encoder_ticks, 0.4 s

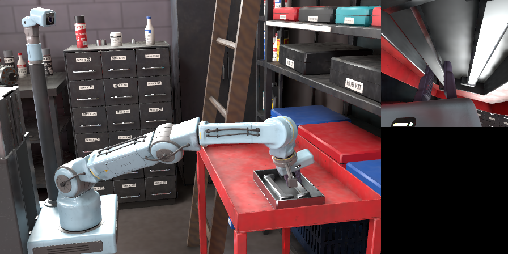R joints 36 62 31 28 -36 98 -144, 728 -287 833, 31 25 -92, -95 1 -32, 20. Torso joints 282. Base. Camera 286 -1366 1349, 13 95 -28, 99 -14 -4
2452,2749,2396,2372,1635,3162,408,20,282,0,0,2048

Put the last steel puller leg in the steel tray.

2464,2740,2403,2416,1650,3120,426,35,282,0,0,2048
